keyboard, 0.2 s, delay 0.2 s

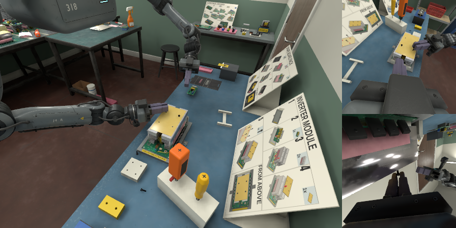R -8 459 576, 96 -1 27, -27 -1 96, 8. L 91 408 697, -14 50 -85, -99 0 16, 0. Base. Camera 584, 3 65 76, 100 -4 0

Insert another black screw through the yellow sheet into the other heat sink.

R> f5 x2
